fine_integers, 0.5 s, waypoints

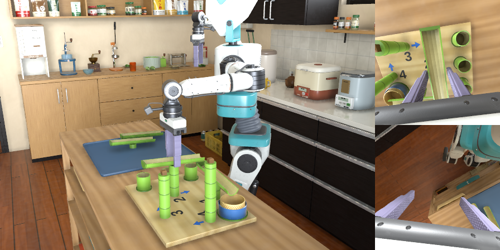R 299 -270 374, 0 0 -100, 0 100 0, 128. L 197 680 152, 0 0 -100, 63 -78 0, 53. Base. Camera -137 1858 656, 22 -93 -29, -97 -23 -1
29914,-27005,37403,4,-31415,-6,12800,19661,68019,15151,-29590,-10431,5,5272,0,0,0

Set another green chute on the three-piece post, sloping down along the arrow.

30008,-26979,37398,4,-31403,-18,12800,21655,65337,19315,-29589,-10429,-9,5272,-2,-1,5
